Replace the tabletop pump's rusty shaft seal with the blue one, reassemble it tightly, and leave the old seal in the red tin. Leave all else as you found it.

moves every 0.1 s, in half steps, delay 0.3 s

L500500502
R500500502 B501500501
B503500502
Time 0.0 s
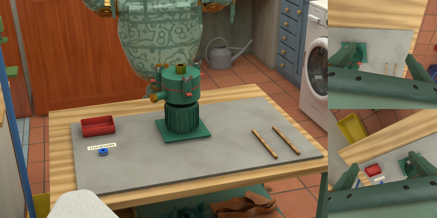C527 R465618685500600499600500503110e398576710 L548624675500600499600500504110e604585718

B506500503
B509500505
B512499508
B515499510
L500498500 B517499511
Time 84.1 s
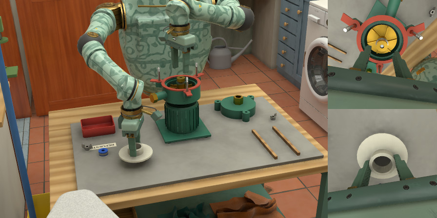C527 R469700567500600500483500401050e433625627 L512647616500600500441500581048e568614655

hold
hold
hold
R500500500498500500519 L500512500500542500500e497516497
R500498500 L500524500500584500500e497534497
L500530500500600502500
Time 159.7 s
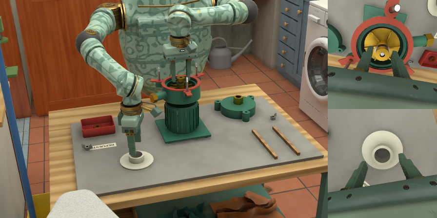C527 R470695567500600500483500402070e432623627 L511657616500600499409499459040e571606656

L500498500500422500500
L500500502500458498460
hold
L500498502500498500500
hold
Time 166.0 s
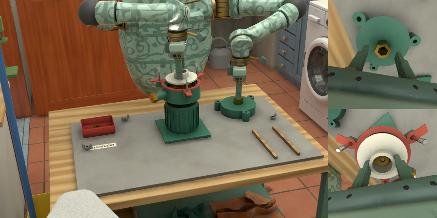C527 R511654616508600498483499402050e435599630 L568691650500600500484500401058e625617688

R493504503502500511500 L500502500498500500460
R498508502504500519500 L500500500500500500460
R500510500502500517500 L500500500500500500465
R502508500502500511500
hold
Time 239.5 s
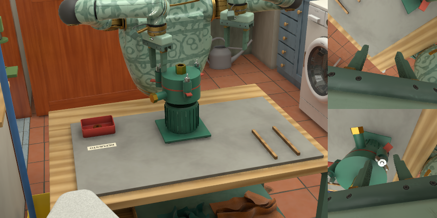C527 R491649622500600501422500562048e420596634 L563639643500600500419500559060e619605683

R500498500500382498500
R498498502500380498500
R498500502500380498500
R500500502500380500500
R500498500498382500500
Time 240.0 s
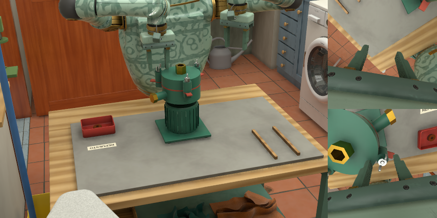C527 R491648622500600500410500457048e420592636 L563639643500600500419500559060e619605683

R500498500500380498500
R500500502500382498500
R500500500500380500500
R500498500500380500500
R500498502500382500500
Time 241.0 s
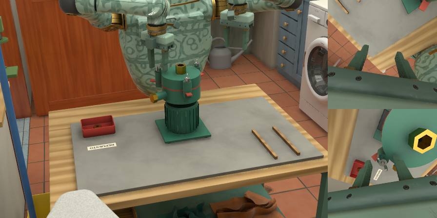C527 R491648622500600499584500446048e421589637 L563639643500600500419500559060e619605683

R500498502500488500463
hold
R500498502500508500500
R500498502500550500500
R500500502500594500500
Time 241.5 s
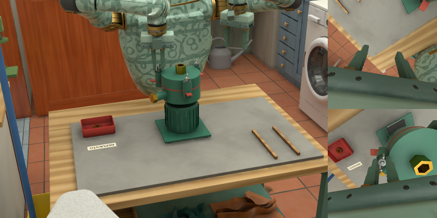C527 R491648622500600500600500499016e421587638 L563639643500600500419500559060e619605683

R500500502500616500500
R500500502500620502500
R500500502500618502500
R500500502500620502500
R500500502500620500500
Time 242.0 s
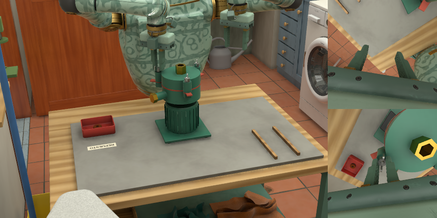C527 R491648622500600500576500435016e421589637 L563639643500600500419500559060e619605683

R500500502500620500500
R500500502500620502500
R500500502500620502500
R500500502500618502500
R500500502500620502500
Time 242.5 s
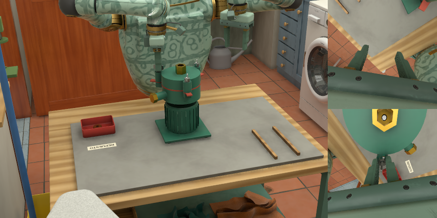C527 R491648622500600500486500401016e420590637 L563639643500600500419500559060e619605683

R500500502500620502500
R500500502500620502500
R500500502500618502500
R500500502500620502500
R500500502500618502500
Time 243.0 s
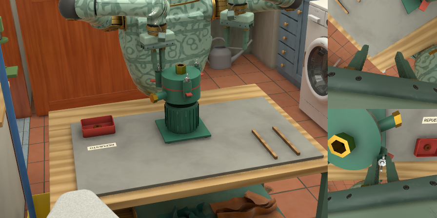C527 R491649622500600500402500480016e420594635 L563639643500600500419500559060e619605683

R500500502500618502500
R500500502500620502500
R500500502500618502500
R500500502500618500500e500506498
R500500502500616500500
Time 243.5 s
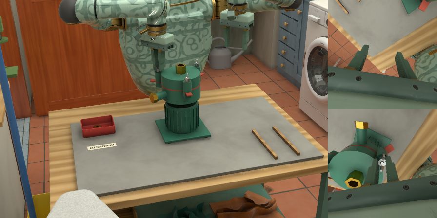C527 R491649622500600500440500580016e420597634 L563639643500600500419500559060e619605683

R500500502500596500500
R500500502500572500500
R500500502500540500500
hold
hold
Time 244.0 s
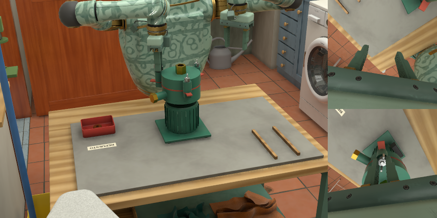C527 R491649622500600500534500594016e420599633 L563639643500600500419500559060e619605683

R500500502500500500532
hold
hold
hold
R500498502500492500500
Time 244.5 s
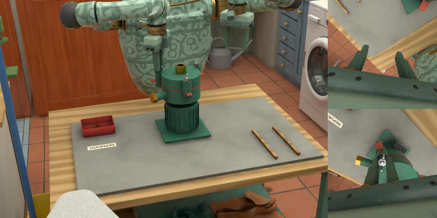C527 R491649622500600500545500589033e420600633 L563639643500600500419500559060e619605683

R500498502500450500500
R500498502500406500500
R500500502500384500500
R500498500500382500500
R500498500500382500500
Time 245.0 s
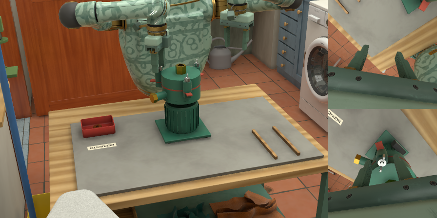C527 R491649622500600500521500598048e420599634 L563639643500600500419500559060e619605683

R500498500500382498500
R500500502500380498500
R498500502500380500500
R500498502500380500500
R500498500500378498500
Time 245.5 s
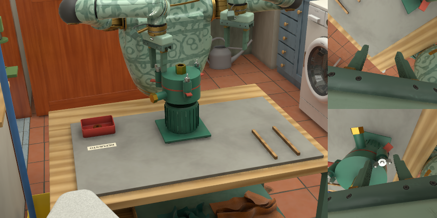C527 R491649622500600500429500571048e420596634 L563639643500600500419500559060e619605683

R500498500500380498500
R500498502500380500500
R500498502500380500500
R500500502500380498500
R500500500500382498500
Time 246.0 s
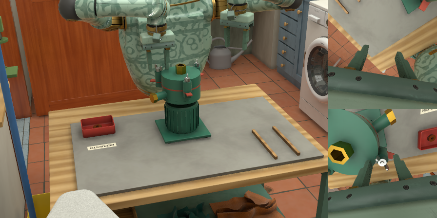C527 R491649622500600501410500457048e421592636 L563639643500600500419500559060e619605683

R498498500500382498500e501486506
R500498500500382500500
R500498502500380500500
R500498502500380498500
R500500502500380498500
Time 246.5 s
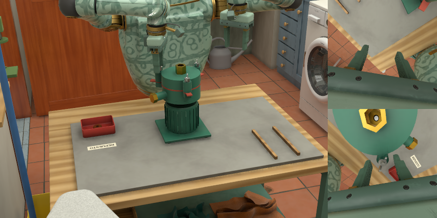C527 R491649622500600500499500400048e421590637 L563639643500600500419500559060e619605683

R500500500500380500500
R500500500500380500500
R500498502500380498500
R500498502500386498500
R500498502500416500500
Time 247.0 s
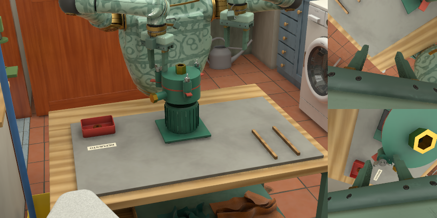C527 R491649622500600500590500456048e421588637 L563639643500600500419500559060e619605683

R500500500500450500460
R500500500500476500460
R500500502500492500460
R500498502500500500484
R500498502500508500500
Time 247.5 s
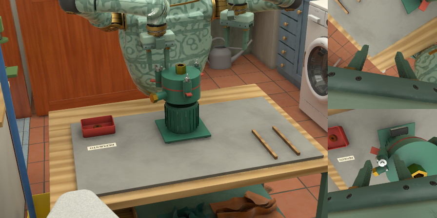C527 R491649622500600500595500531027e421588638 L563639643500600500419500559060e619605683

R500498502500548502500
R500498502500590502500e504496501
R500498502500608502500
R500498502500610502500
R500498502500612500500
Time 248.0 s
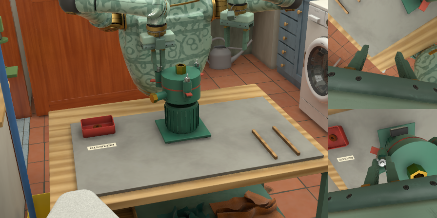C527 R491649622500600500600500508016e421588638 L563639643500600500419500559060e619605683

R500498502500616500500
R500498502500614502500
R500498502500614502500
R500498502500612500500
R500498502500612500500
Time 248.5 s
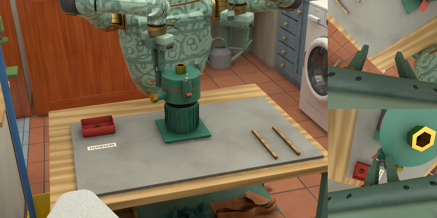C527 R491649622500600500557500418016e421589637 L563639643500600500419500559060e619605683

R500498502500612500500
R500498502500612502500
R500498502500612502500
R500498502500614502500
R500500502500614500500
